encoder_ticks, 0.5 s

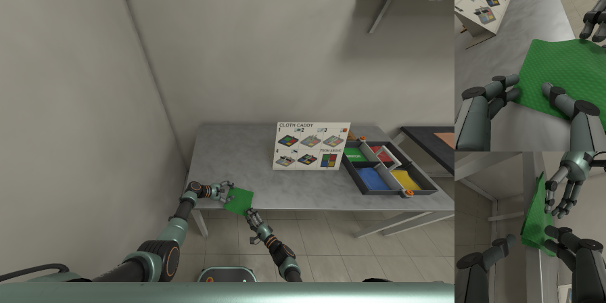R joints -18 -1 67 122 -39 -130, 405 -109 794, 81 53 -26, 31 0 95, 42, tips 0 -30 146, 12 29 147, -12 29 147. L joints 15 -8 53 55 -59 -39, 519 -27 826, 26 -80 -54, -90 1 -44, 32, tips 0 25 146, 12 -24 147, -12 -24 146. Torso joints 851. Base. Head 0 49. Camera 130 0 1610, 66 0 -75, 0 -100 0
1840,2041,2809,3440,1610,573,42,0,-30,146,12,29,147,-12,29,147,2214,1954,2648,2678,1376,1600,32,0,25,146,12,-24,147,-12,-24,146,851,0,0,2048,2048,2601

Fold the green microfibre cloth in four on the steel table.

1853,2021,2842,3373,1640,633,42,0,-31,145,12,29,147,-12,29,147,2212,1953,2647,2678,1378,1597,36,0,30,147,12,-24,147,-12,-24,146,851,0,0,2048,2048,2602
